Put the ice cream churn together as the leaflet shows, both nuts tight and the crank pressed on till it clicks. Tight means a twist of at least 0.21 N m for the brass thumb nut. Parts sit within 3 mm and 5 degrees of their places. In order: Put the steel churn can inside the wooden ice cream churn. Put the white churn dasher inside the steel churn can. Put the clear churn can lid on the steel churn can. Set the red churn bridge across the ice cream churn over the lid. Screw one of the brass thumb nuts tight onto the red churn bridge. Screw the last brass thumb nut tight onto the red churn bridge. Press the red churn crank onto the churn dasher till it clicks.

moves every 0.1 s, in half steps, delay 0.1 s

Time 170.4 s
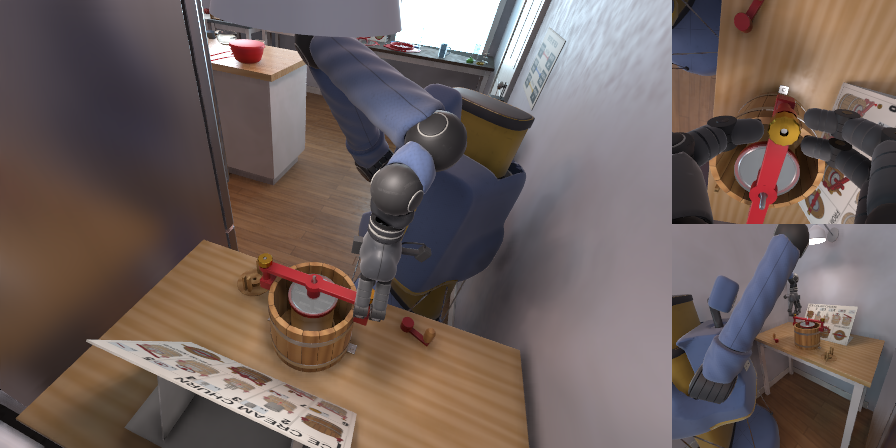C541 R528628345500600500484500401037t500469658i515529660m485529660e496535453

R500498500500424500500e525480516
R503498503500404500500
R504498502500402500500e536474519
R501498499500400500500
R500498500499400501500
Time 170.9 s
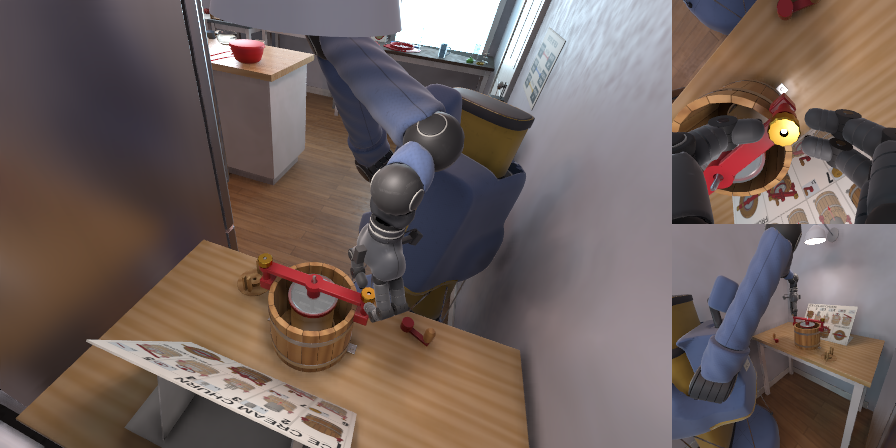C541 R528628345500600500548500412037t500469658i515529660m485529660e503530457

R501498501500400500500e539476519
R501498501501400501500
R503498500499400501500
R503498500500400500500
R500498500500402500500e542482517
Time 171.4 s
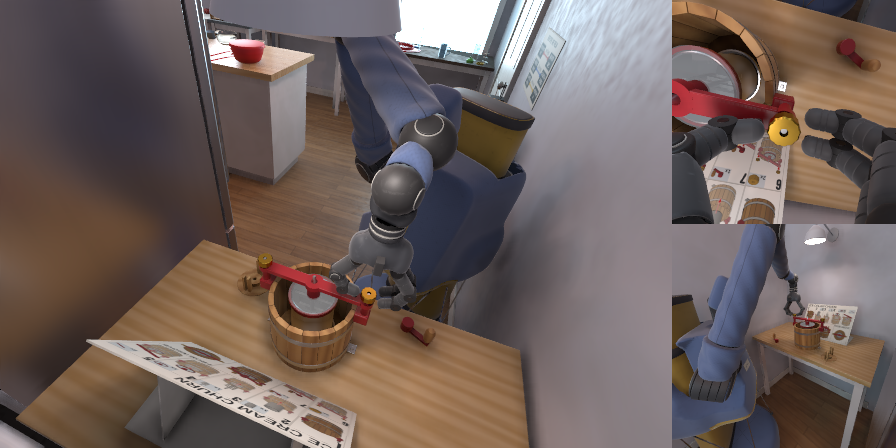C541 R528628345499600499600501490037t500470658i515529660m485529660e514523462

R503498500500402500500
R503496503500400500500
R501498501500400500500
R500498500500402500500
R501498499500402500500e545488505
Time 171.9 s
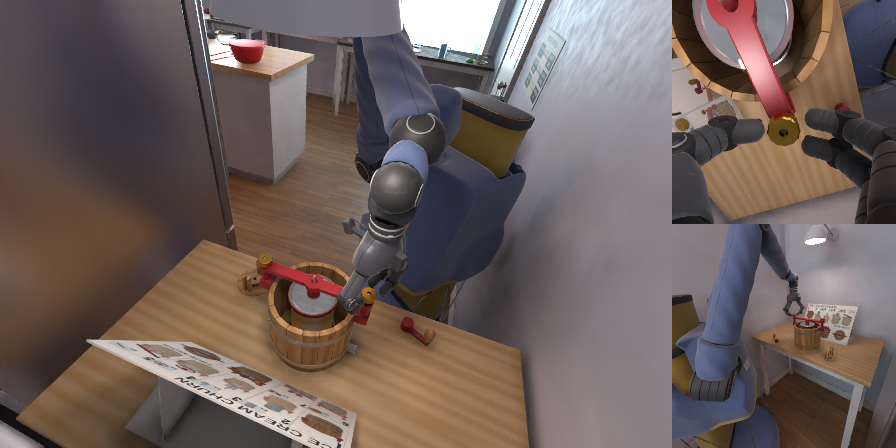C541 R528628345500600499558501582037t500470658i515529660m485529660e528518466

R503498500499400501500
R503498500499400501500
R500498500500400500500
R500498500500402500500t500504500i500498500m500498500
R501498501500400500500t500512500i500489500m500489500e544500495
